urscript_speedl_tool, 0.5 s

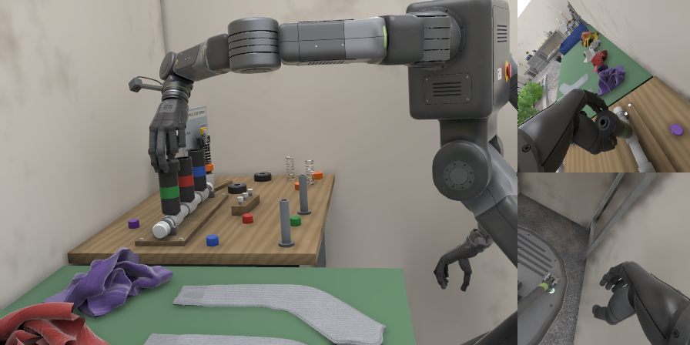R 533 703 1581, 0 100 0, -86 0 51, 40, tips 15 20 124, 21 74 126, 4 75 125, -12 75 122, -28 77 109. L -217 219 1224, 0 100 0, 17 0 99, 50, tips 16 -13 124, 24 -78 125, 6 -78 126, -10 -40 66, -21 -39 60. Base. Camera 1180, -1 20 98, 100 6 0

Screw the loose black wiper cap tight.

speedl(in_tool([0.000, 0.000, 0.000, 0.00, 0.00, 0.00]), a=5) # right
rq_move(149) # right
set_thumb([0.000, 0.000, 0.000]) # right
set_index([0.000, 0.000, 0.000]) # right
set_middle([0.000, 0.000, 0.000]) # right
set_ring([0.000, 0.000, 0.000]) # right
set_little([0.000, 0.000, 0.000]) # right
speedl(in_tool([0.001, -0.002, 0.001, 0.01, 0.00, 1.80]), a=5) # left
rq_move(170) # left
set_thumb([0.003, -0.048, -0.008]) # left
set_index([-0.002, 0.016, -0.004]) # left
set_middle([-0.001, 0.018, -0.007]) # left
set_ring([0.000, 0.000, -0.006]) # left
set_little([0.001, 0.000, -0.005]) # left
set_base([0.000, 0.000, 0.000])
